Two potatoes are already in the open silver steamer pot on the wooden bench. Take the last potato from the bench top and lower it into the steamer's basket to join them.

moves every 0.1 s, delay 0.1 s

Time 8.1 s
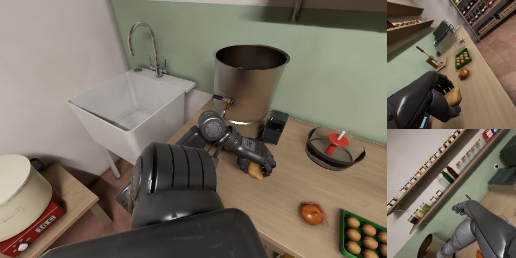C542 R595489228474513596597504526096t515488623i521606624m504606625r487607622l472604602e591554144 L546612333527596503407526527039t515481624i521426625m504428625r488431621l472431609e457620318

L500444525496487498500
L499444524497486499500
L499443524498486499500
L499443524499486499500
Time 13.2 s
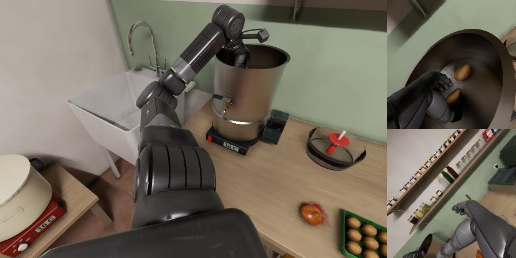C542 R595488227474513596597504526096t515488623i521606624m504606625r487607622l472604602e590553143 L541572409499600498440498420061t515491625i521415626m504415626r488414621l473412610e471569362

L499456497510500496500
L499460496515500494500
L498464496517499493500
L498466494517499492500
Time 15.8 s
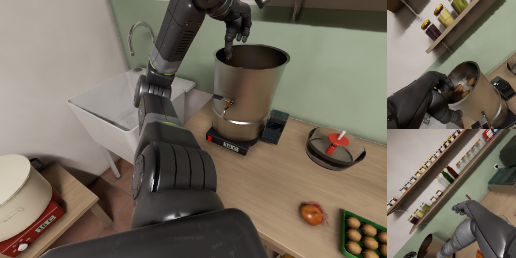C542 R595488228474513596597504526096t515488623i521606624m504606625r487607622l472604602e591554143 L528538379514594531443533425061t515491625i521415626m504415626r488414621l473412610e468565362

hold
hold
hold
hold
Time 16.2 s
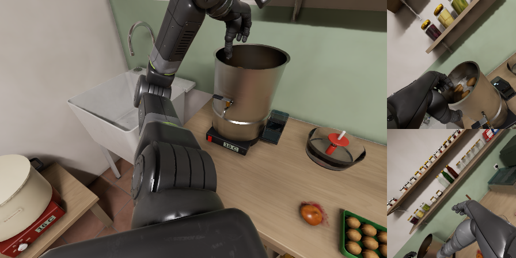C542 R595488228474513596597504526096t515488623i521606624m504606625r487607622l472604602e591554143 L528538379514594531443533425061t515492625i521415626m504415626r488414621l473412610e468565362

hold
hold
hold
hold
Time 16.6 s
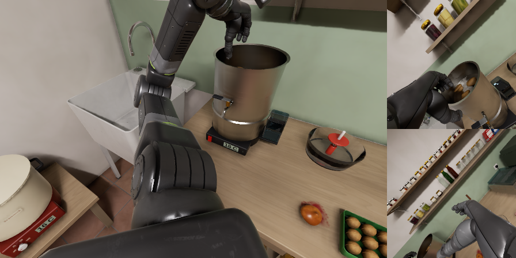C542 R595488228474513596597504526096t515488623i521606624m504606625r487607622l472604602e591554143 L528538379514594531443533425061t515491625i521415626m504415626r488414621l473412610e468565362

done
